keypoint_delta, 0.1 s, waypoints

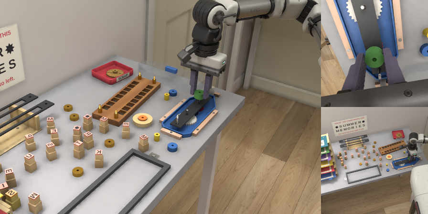R 137 543 955, 0 100 0, -86 0 51, 28. Camera 602, 3 53 85, 100 -5 0

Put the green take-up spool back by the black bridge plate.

R500510501494500502506500494
